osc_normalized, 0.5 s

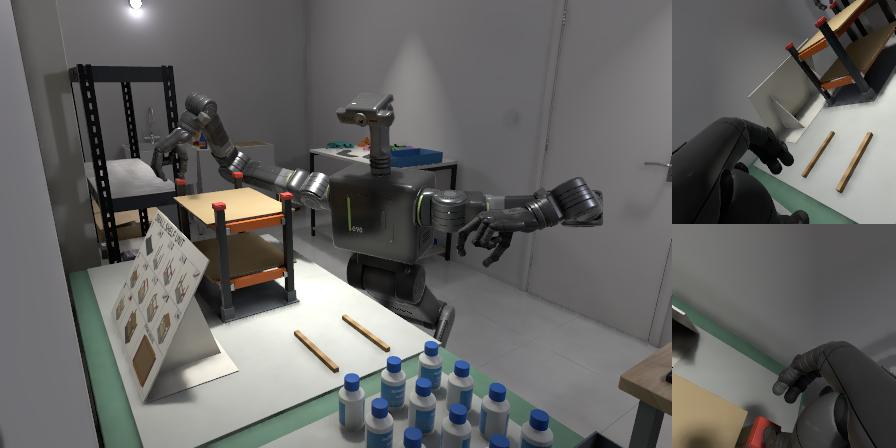R 375 -506 334, 0 0 -100, 88 -48 0, 30, tips 15 25 124, 23 70 126, 6 70 126, -10 40 66, -22 39 59. L 303 374 242, 21 -38 -90, -43 79 -44, 44, tips 15 -17 124, 24 -76 126, 7 -76 125, -10 -40 66, -21 -39 59. Base. Camera 1225 610 598, -80 -51 -30, -54 84 0

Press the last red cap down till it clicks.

[-0.043, 0.016, 0.096, 0.000, 0.000, 0.000, 0.29, 0.002, -0.016, 0.000, 0.000, 0.000, 0.000, 0.000, 0.000, 0.000, 0.000, 0.000, 0.000, 0.000, 0.000, 0.000, 0.006, -0.011, 0.002, 0.000, 0.000, 0.000, 0.07, 0.000, 0.000, 0.000, 0.000, 0.000, 0.000, 0.000, 0.000, 0.000, 0.000, 0.000, 0.000, 0.000, 0.000, 0.000, 0.000, 0.000, 0.000]
